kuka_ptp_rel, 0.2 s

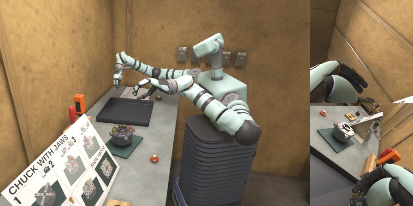R joints 77 58 -24 68 126 -109 -1, 635 -290 192, -1 0 -100, 52 85 -1, 2, tips 13 31 104, 20 47 105, 6 43 106. L joints 70 86 -26 125 49 -89 105, 593 319 384, 81 12 -58, -54 -25 -80, 20, tips 13 -23 105, 17 -56 105, 3 -55 105. Torso joints 160. Base. Camera 702 1023 678, -22 -88 -41, -97 22 6

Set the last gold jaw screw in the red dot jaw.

R: PTP_REL {A1 -0.10, A2 0.07, A3 0.09, A4 -0.05, A5 0.07, A6 -0.01, A7 -0.13}
R: GRIP(0.0)
L: PTP_REL {A1 0.23, A2 -0.21, A3 -0.09, A4 0.06, A5 0.09, A6 -0.35, A7 0.00}
L: GRIP(19.9)
SET_base({forward 0.3, left 16.0, turn_left 6.01})
